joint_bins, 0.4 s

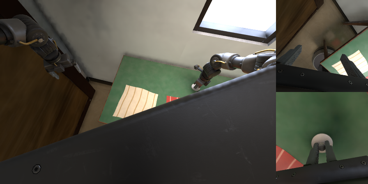R joints 30 57 -73 63 -45 -10 63, 355 -562 28, -1 0 -100, 40 -92 0, 18. L joints 91 16 -125 73 -56 10 149, 597 211 254, 0 0 -100, 0 -100 0, 110. Torso joints 909. Base. Head -20 66. Camera 106 -20 862, 38 -14 -91, -34 -94 0

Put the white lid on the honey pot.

132 157 139 179 106 116 152 0 128 128 128 128 128 128 128 255 128 128 128 128 128 128
